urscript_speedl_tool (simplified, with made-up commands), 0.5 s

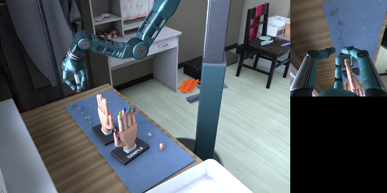R -341 598 1053, 1 100 0, 100 -1 -8, 21, tips 0 -19 152, 16 9 152, -16 9 152. Base. Camera 783, -2 53 85, 100 4 0

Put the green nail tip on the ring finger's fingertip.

speedl(in_tool([0.106, -0.117, 0.152, 0.01, 0.00, -0.25]), a=5)
rq_move(218)
set_thumb([0.000, 0.000, 0.000])
set_index([0.000, 0.000, 0.000])
set_middle([0.000, 0.000, 0.000])
set_base([0.000, 0.000, 0.000])
